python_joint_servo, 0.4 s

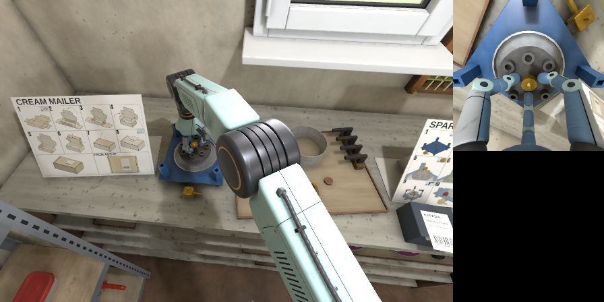R joints -47 61 45 -4 69 -71, 457 507 931, 0 1 -100, -49 87 1, 36, tips 0 -25 146, 23 13 147, -22 13 146. Torso joints 302. Base. Camera 40 234 1545, 56 20 -81, 33 -94 0
arm.servo_j([-0.824, 1.073, 0.794, -0.075, 1.204, -1.237])
arm.gripper.move(0.036)
arm.move_thumb(0.000, -0.025, 0.146)
arm.move_index(0.023, 0.013, 0.147)
arm.move_middle(-0.022, 0.013, 0.146)
torso.move(0.302)
base.move(0.000, 0.000, 0.000)

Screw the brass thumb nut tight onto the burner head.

arm.servo_j([-0.826, 1.078, 0.783, -0.081, 1.214, -2.107])
arm.gripper.move(0.035)
arm.move_thumb(0.000, -0.026, 0.147)
arm.move_index(0.022, 0.013, 0.146)
